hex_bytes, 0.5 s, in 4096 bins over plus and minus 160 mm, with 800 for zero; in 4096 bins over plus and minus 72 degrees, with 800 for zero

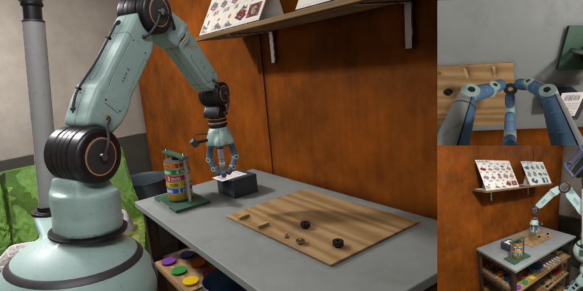R -24 337 1256, 0 100 3, 2 -3 100, 18, tips 0 -17 146, 15 8 146, -15 8 145. Base. Camera 498, -2 19 98, 99 12 0

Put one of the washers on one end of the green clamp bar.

B3DC545C37F27F3800F9D800800800800800800800800800800800800
